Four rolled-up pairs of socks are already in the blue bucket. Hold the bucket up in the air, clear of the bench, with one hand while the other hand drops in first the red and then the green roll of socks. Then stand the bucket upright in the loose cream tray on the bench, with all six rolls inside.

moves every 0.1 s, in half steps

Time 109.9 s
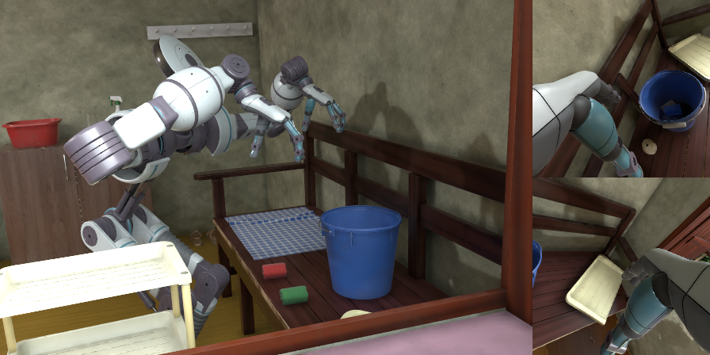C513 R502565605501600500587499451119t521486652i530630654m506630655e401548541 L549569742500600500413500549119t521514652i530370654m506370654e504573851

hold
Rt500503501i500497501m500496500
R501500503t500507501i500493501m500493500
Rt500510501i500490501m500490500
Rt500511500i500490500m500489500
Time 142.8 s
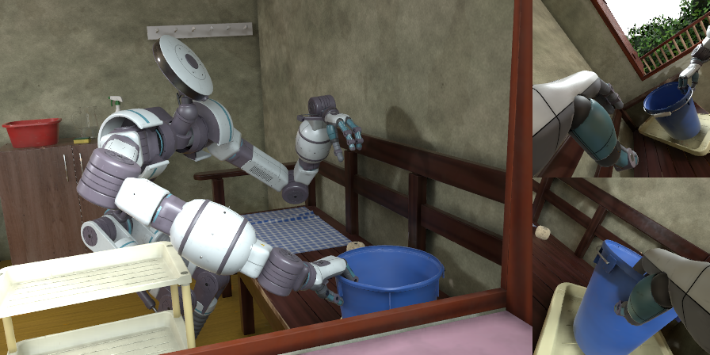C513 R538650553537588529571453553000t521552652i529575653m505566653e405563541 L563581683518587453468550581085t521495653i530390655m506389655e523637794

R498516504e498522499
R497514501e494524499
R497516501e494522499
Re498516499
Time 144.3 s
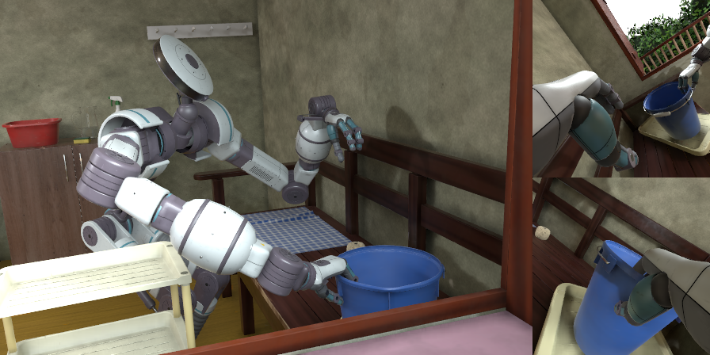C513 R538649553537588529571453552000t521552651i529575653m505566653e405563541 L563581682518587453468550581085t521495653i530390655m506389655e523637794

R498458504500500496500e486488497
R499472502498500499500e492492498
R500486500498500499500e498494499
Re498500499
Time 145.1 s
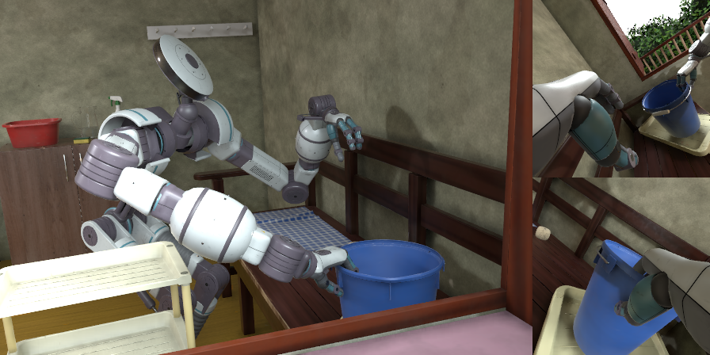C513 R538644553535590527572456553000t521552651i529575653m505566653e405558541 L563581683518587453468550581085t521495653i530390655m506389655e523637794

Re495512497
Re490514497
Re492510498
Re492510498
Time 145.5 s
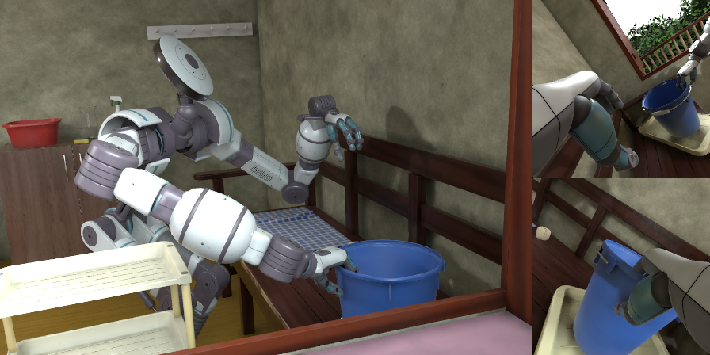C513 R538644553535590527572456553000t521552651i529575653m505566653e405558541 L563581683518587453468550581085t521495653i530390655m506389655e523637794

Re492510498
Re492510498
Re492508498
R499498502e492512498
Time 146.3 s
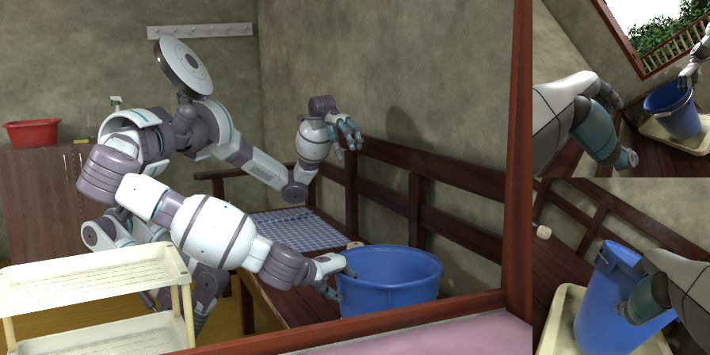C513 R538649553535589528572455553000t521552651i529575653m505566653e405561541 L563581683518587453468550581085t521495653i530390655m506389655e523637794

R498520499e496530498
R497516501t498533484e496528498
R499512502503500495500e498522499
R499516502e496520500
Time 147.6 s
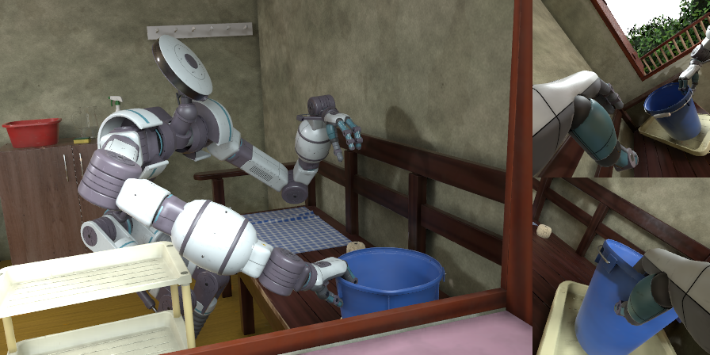C513 R538651553535589528572455553000t522552651i530576653m507567653e406564541 L562581683518586453468550580085t521495653i530390655m506389655e523637794

R496514503i499500500
R496512503t499499500i500500499m499501500
R497510501i501501500
R497506501t499498500i501503500m500503500
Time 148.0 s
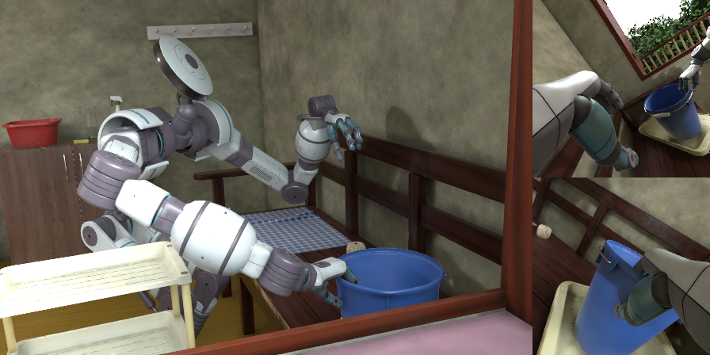C513 R538651553535589529572455552003t521550652i529578653m505568654e406564541 L563581683518586453468550581085t521495653i530390655m506389655e523637794

R497504501t499490501i501508501m500510500
R496502498t500482501i500514501m501514501
R496502498t500481501i500519501m501515501
R496496498t501485501i500521500m501513501
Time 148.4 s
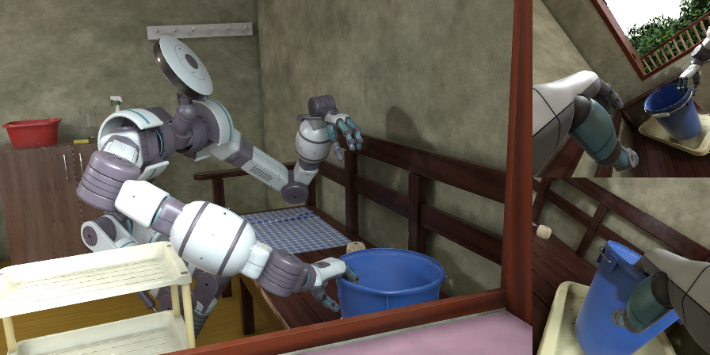C513 R537651553536589529572454552033t521534653i530592654m506582654e405565541 L563581683518587453468550581085t521495653i530390655m506389655e523637794

R498486499t500488500i501521499m500512500
R498470499t500489500i500510500m500511500
R496456498t500489500i500505500m500511500
R495446497t500490500i500502501m500510500
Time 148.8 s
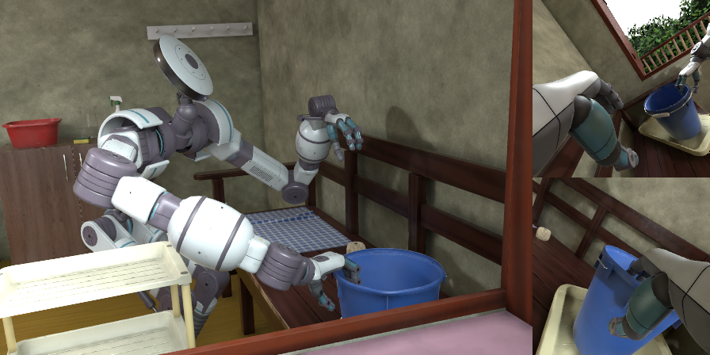C513 R537646553536589529572454552063t521520653i530610654m506596655e403562540 L563581683518587453468550581085t521495653i530390655m506389655e523637794

R494434495i500501500
R492422494t500496500
R493408492i500498500
R489402490i500498500
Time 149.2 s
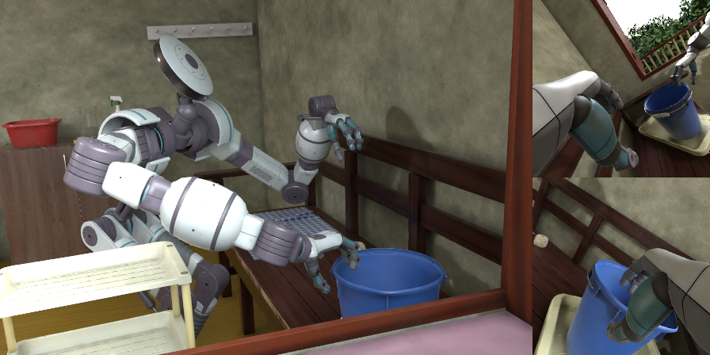C513 R535631551536589529572454552074t521513653i530611654m506603655e398554540 L563581683518586453468550581085t521495653i530390655m506389655e523637794

R476402481i500497500e455468500
R460412469i500497500e443490499
R443436458i500497500
R433458451i500497500
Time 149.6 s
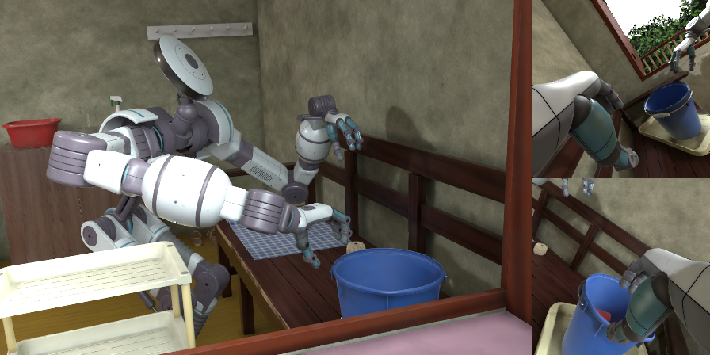C513 R528613546536589528572454552072t521513653i530608654m506603655e387550540 L563581683518586453468550580085t521495653i530390655m506389655e523637794

R433478451i500497500
R443484456i500497500
R457488465e463518502
R466492474i500498500
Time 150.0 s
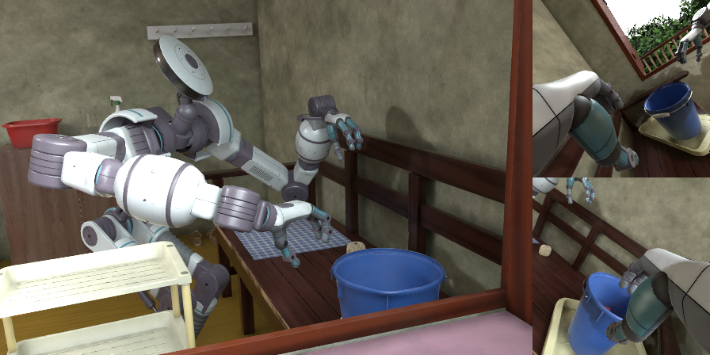C513 R516609537537589529571454552071t521513653i530604654m506603655e377552540 L563581683518586453468550580085t521495653i530390655m506389655e523637794

R478498485
hold
hold
R502500501
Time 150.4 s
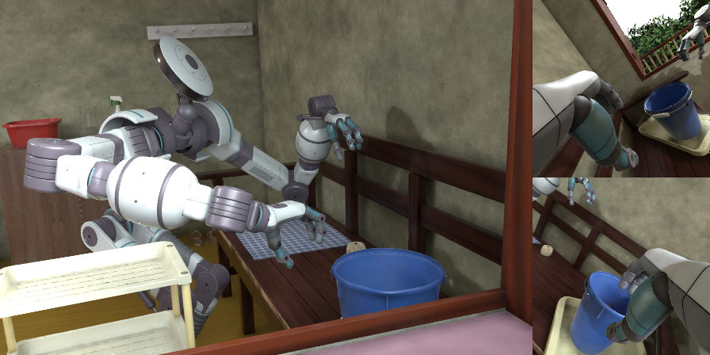C513 R513608535536589529572454552070t521513653i530603654m506603655e375553540 L563581683518587453468550581085t521495653i530390655m506389655e523637794

hold
hold
hold
L500500500
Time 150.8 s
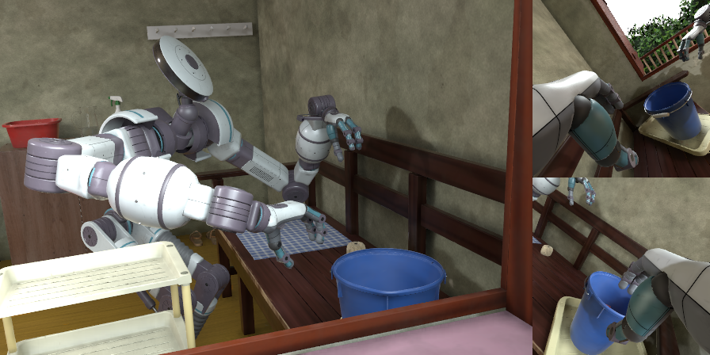C513 R513608535536589529572454552070t521513653i530603654m506603655e375553540 L563581683518587453468550581085t521495653i530390655m506389655e523637794

hold
hold
hold
hold
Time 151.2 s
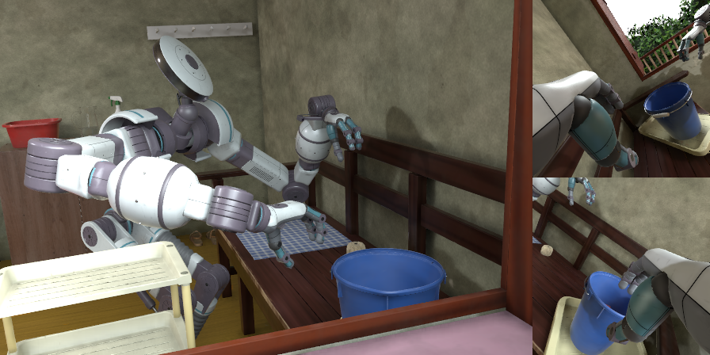C513 R513608535536589529572454552070t521513653i530603654m506603655e375553540 L563581683518587453468550581085t521495653i530390655m506389655e523637794

done
